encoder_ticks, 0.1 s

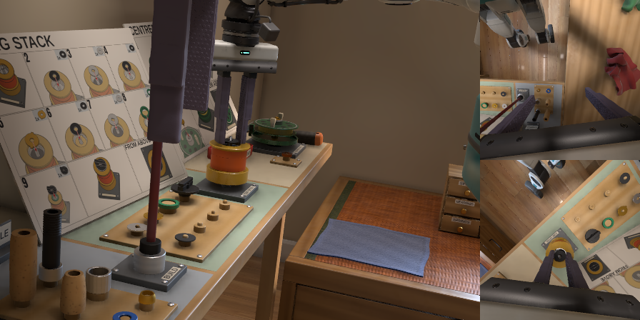R joints 93 64 -101 95 -89 82 -89, 470 -378 104, 0 0 -100, 87 49 0, 29. L joints 112 48 -97 100 106 -97 52, 454 238 265, 0 0 -100, 0 100 0, 128. Torso joints 355. Base. Camera 355 807 380, 8 -96 -26, -99 -11 10
3108,2777,902,3126,1030,2980,1035,29,3327,2598,943,3187,3258,946,2639,128,355,0,0,2048

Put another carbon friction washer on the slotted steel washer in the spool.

3105,2776,901,3125,1029,2977,1036,26,3327,2598,943,3187,3258,946,2639,128,355,0,0,2048
